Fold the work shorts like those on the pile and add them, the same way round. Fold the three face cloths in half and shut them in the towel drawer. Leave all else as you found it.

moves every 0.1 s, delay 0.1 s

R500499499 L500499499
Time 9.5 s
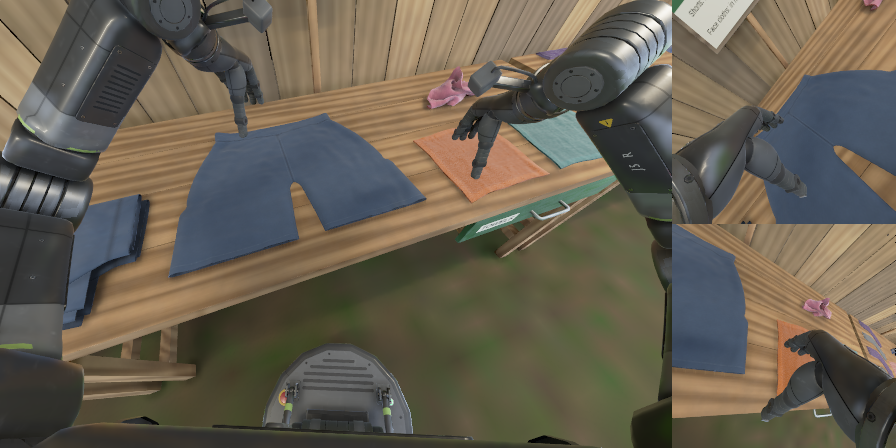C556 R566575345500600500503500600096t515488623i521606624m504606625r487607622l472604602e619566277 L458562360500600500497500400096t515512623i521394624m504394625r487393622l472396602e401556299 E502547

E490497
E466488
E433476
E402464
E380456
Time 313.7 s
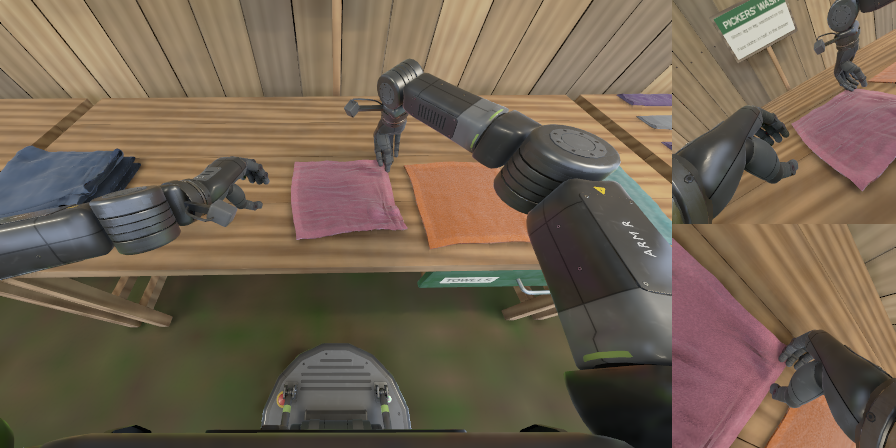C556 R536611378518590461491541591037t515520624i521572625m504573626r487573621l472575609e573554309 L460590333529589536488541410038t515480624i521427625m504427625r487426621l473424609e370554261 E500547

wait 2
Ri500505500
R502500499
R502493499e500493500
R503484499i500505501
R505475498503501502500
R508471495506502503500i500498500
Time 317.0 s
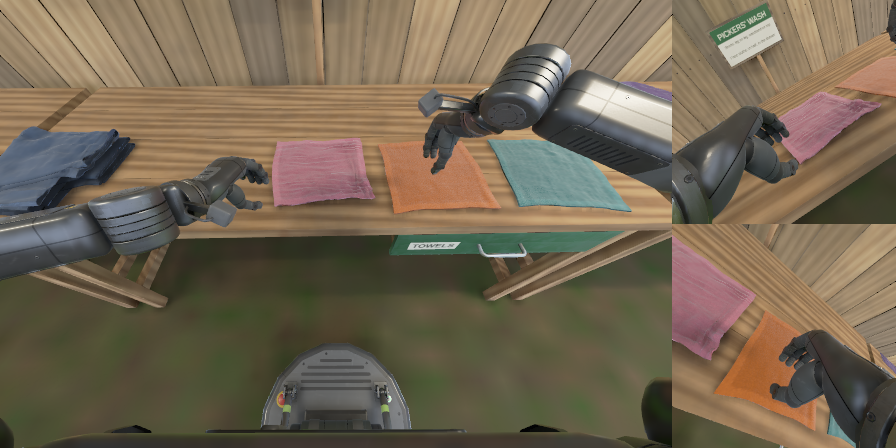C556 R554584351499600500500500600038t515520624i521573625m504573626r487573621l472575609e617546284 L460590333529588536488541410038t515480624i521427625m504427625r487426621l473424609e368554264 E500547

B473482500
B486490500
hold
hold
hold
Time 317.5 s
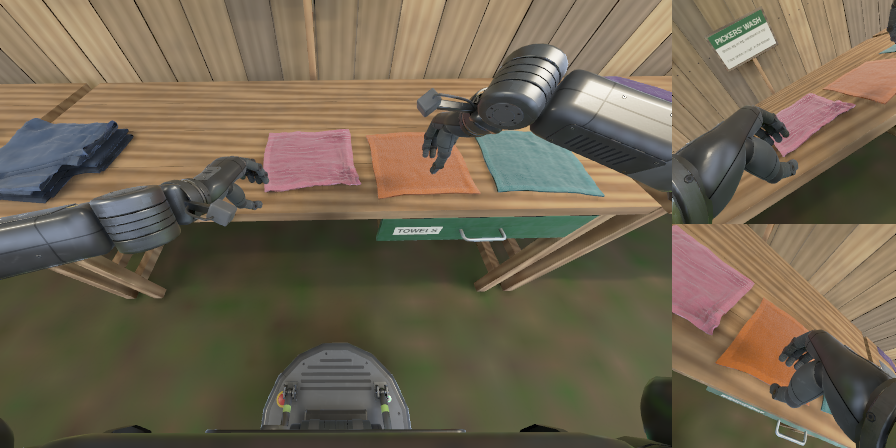C556 R554585352499600500500500600038t515520624i521573625m504573626r487573621l472575609e619546282 L460590333529589536488541410038t515480624i521427625m504427625r487426621l473424609e370554261 E500547

hold
hold
hold
hold
hold
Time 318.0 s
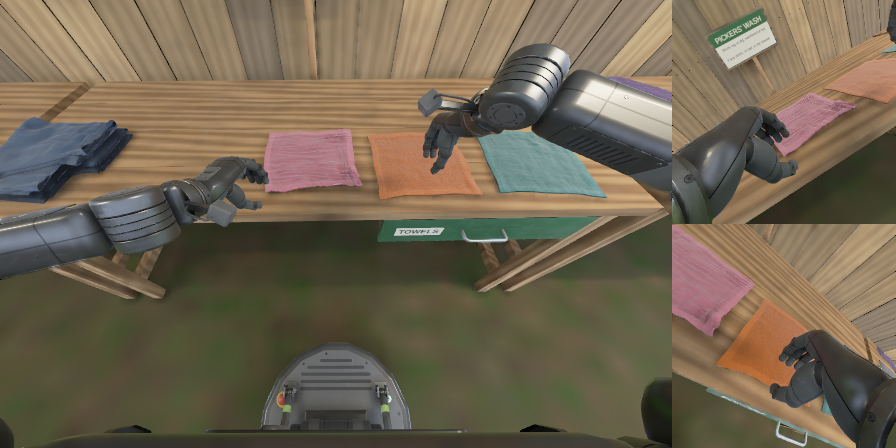C556 R554585351499600500500500600038t515520624i521573625m504573626r487573621l472575609e619546281 L460590333529589536488541410038t515480624i521427625m504427625r487426621l473424609e370554261 E500547

hold
hold
hold
R508500494502500500500t500501500m500499499r500499500l500499500
R515502489504500500500t500506499i500497500m500497499
R524505483507500500500t500501500i501500500m500499500
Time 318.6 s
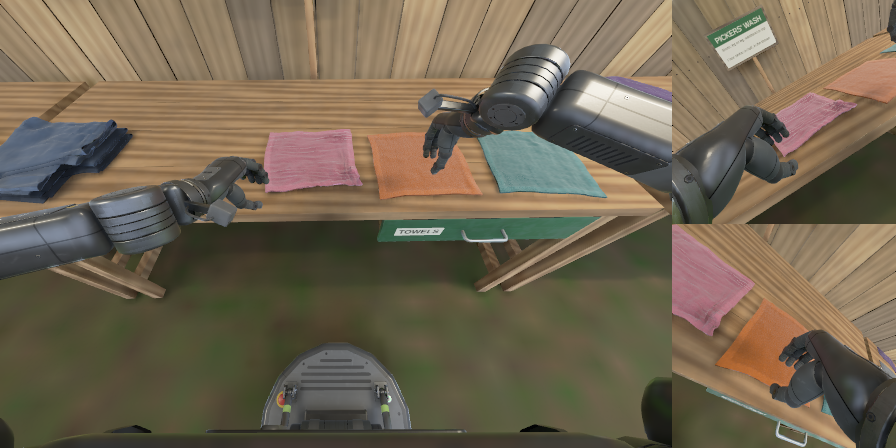C556 R555585351500600500500500600038t515520624i521573625m504573625r487573621l472575609e620547280 L460590333529589536488541410038t515480624i521427625m504427625r487426621l473424609e370554261 E500547

R528507479508500500500t500506499i500497500m500498500
R531510478509500500500t500498500i500501500m500501500
R530511478509500500500t500498501
R530513479509500500500i500501500
R529514480509499500500
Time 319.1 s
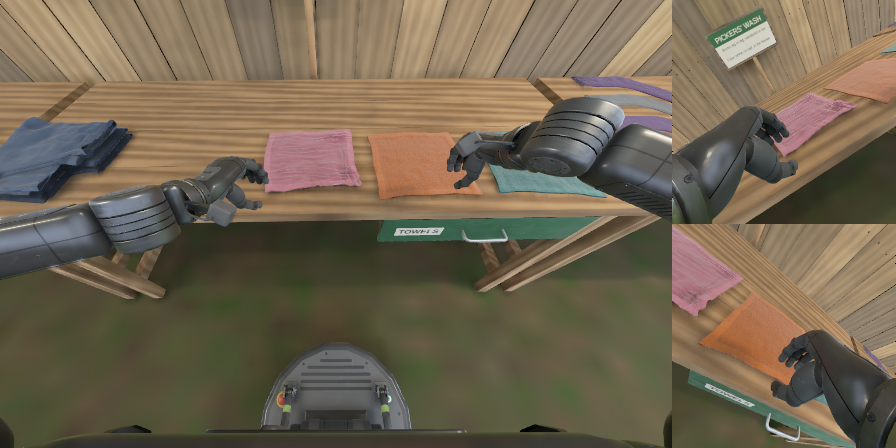C556 R568589342500599514500486599034t515523624i521572625m504571625r487572621l472574609e631551262 L460590333529589536488541410038t515480624i521427625m504427625r487426621l473424609e370554261 E500547

R530515480510500500500
R529516480510500500500
R529517480511500500500
R528518481512500500500
R527520481513500500500
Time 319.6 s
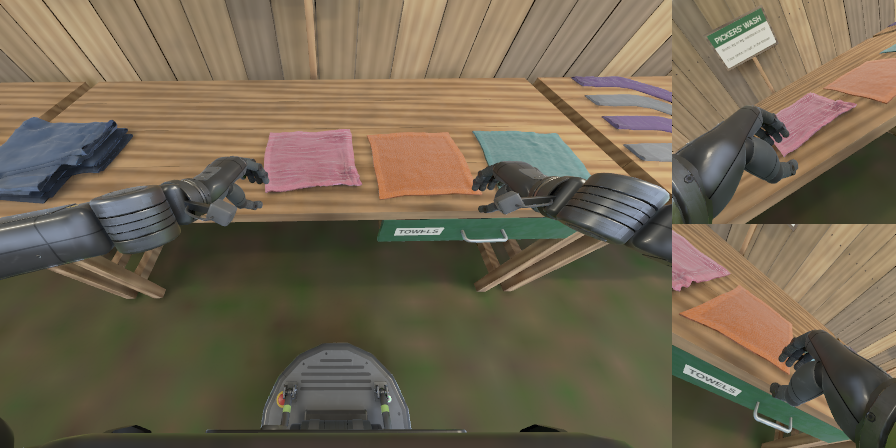C556 R583597334500595531500469595036t515521625i521572625m504572625r487572621l472574609e638553238 L460590333529589536488541410038t515480624i521427625m504427625r487426621l473424609e370554262 E500547

R525522482513500500500
R525524483512500500500
R524525485512500500500e498501475
R522527487512500500500e498508482
R520528490513500500500
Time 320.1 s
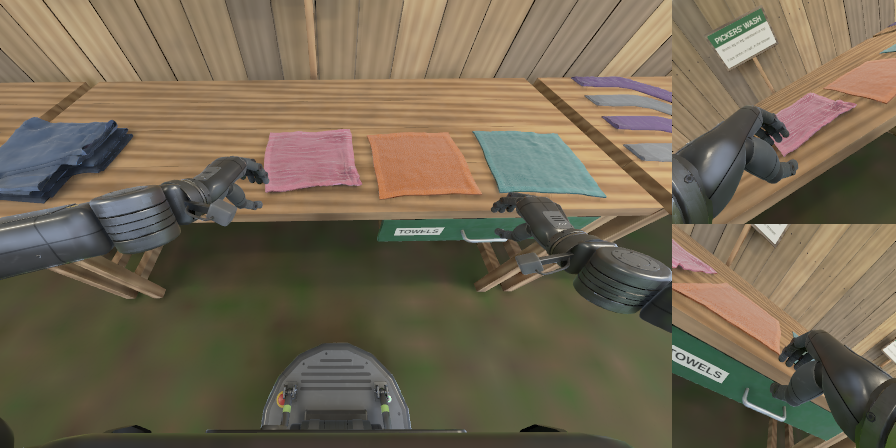C556 R596608326499586550500450586036t515522625i521572625m504572625r487572621l472574609e638550220 L460590333529589536488541410038t515480624i521427625m504427625r487426621l473424609e370554262 E500547

R518530493513500499500
R516532495513500499500e501503519
R512531497512500500500e503503530
R508530498510499500500e502505535
R505524499508499500500e500508531
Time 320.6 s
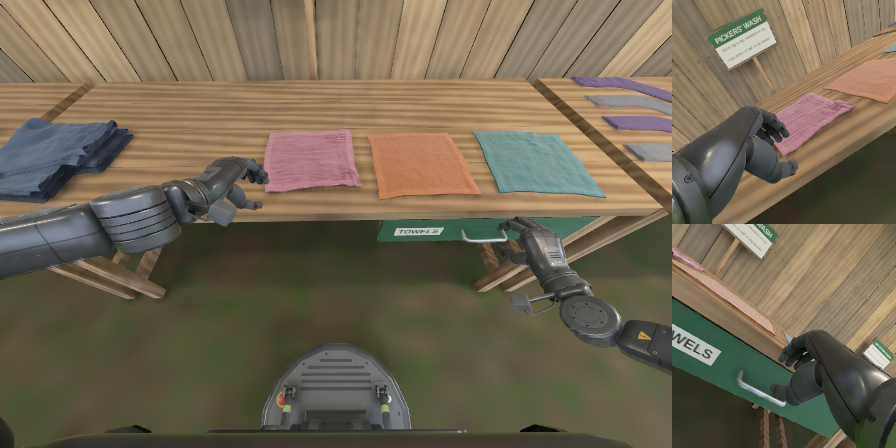C556 R605625323500573569500431573036t515522625i521572625m504572625r487572621l472574609e638554227 L460590333529589536488541410038t515480624i521427625m504427625r487426621l473424609e370554262 E500547

R504518499507500500500e499509525
R502511499504500500500
hold
hold
hold
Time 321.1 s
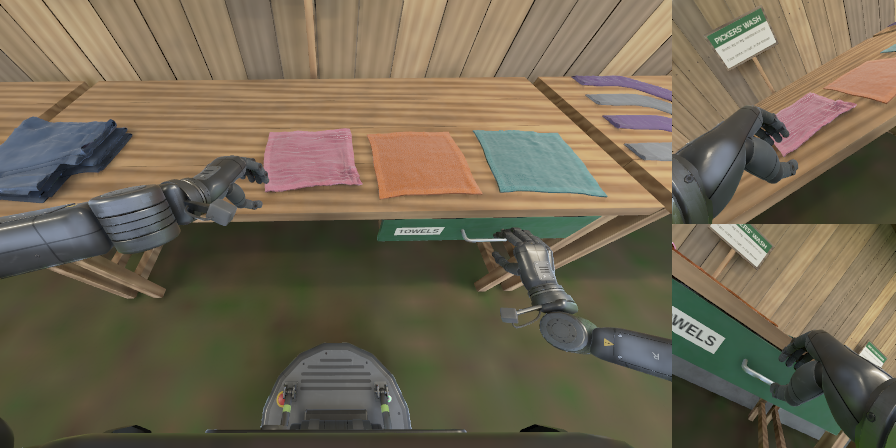C556 R607631322499567574499426567036t515522625i521572625m504572625r487572621l472574609e638556233 L460590333529589536488541410038t515480624i521427625m504427625r487426621l473424609e370554261 E500547

hold
R499501503t500504499i500496500m500497500r500496500l500496500
R498504506t500508499i500497500m500499500
R498508509t500503500i500499500m500499500r500499500
R498510511t500504500i500498500m500499500r500499500
R498511512t501512497i500493499m500496499e497511514
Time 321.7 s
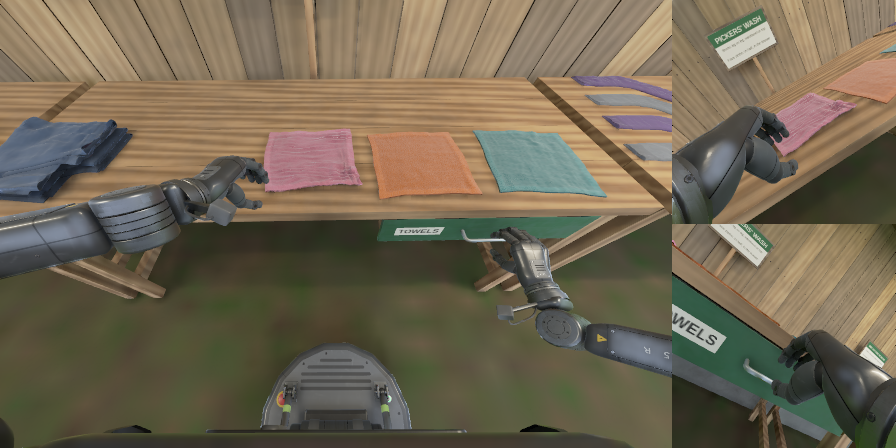C556 R606633325499567574499426567028t515527624i521569625m504570625r487569621l472571609e638557237 L460590333529589536488541410038t515480624i521427625m504427625r487426621l473424609e370554262 E500547

R498511511t500501500i500499500m499500500e497512511
R499511510t499496501m500499501e497512510
R499510511t499492502
R499510510500501500500
R499509508
